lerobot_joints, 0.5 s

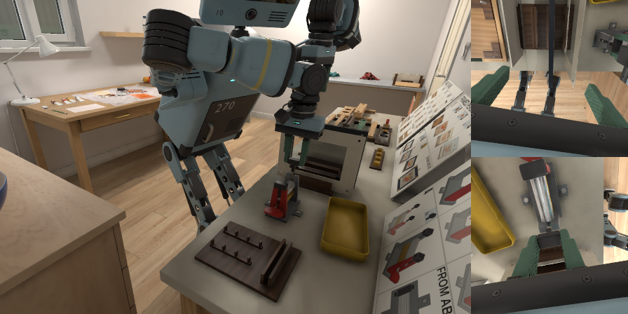R joints -36 145 66 106 -73 76 -38, 493 -161 134, -1 0 -100, -98 -22 1, 31. L joints 145 13 -86 94 -65 97 -97, 432 0 288, 0 0 -100, 0 -100 0, 110. Torso joints 370. Base. Camera 806 -724 421, -62 66 -42, 72 69 3
{"right_j1.pos": -36.2, "right_j2.pos": 145.0, "right_j3.pos": 66.1, "right_j4.pos": 105.7, "right_j5.pos": -72.8, "right_j6.pos": 76.2, "right_j7.pos": -38.3, "right_grip.pos": 28, "left_j1.pos": 144.9, "left_j2.pos": 13.1, "left_j3.pos": -86.1, "left_j4.pos": 93.7, "left_j5.pos": -64.7, "left_j6.pos": 97.4, "left_j7.pos": -96.7, "left_grip.pos": 100, "t1.pos": 369.9, "forward.pos": 0.0, "left.pos": 0.0, "turn_left.pos": 0.0}

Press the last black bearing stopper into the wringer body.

{"right_j1.pos": -37.1, "right_j2.pos": 145.2, "right_j3.pos": 65.2, "right_j4.pos": 105.9, "right_j5.pos": -73.8, "right_j6.pos": 74.8, "right_j7.pos": -38.0, "right_grip.pos": 0, "left_j1.pos": 144.9, "left_j2.pos": 13.1, "left_j3.pos": -86.1, "left_j4.pos": 93.7, "left_j5.pos": -64.7, "left_j6.pos": 97.4, "left_j7.pos": -96.7, "left_grip.pos": 100, "t1.pos": 369.9, "forward.pos": -0.1, "left.pos": 0.0, "turn_left.pos": 0.0}
